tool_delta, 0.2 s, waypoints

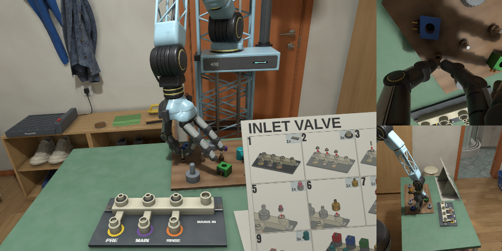R -41 398 691, 7 100 -4, 88 -8 -47, 4, tips 0 -16 176, 30 120 160, 0 12 178, -30 120 161. Base. Camera 458, -2 42 91, 100 6 0

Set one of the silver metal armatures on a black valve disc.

R468497472500500496496t500503499i500492506m500496498r500494505 B500500500
